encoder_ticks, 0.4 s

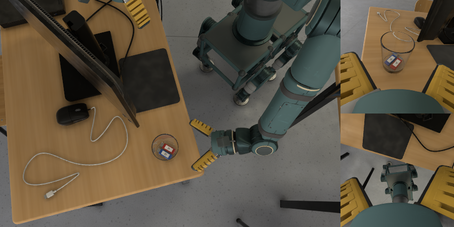R joints -21 46 -9 81 -15 59 22, 619 -60 1089, 0 0 -100, 0 -100 0, 87. L joints 18 71 -20 77 108 64 25, 700 275 876, 74 -61 -28, -64 -77 0, 87. Torso joints 187. Camera 815 366 1643, -17 -25 -95, -75 66 -4
1813,2573,1941,2972,1879,2717,2301,87,2250,2857,1819,2921,3277,2779,2334,87,187

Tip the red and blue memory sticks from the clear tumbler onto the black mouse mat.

1813,2574,1941,2971,1879,2717,2300,87,2292,2947,1871,2812,3303,2842,2313,87,186
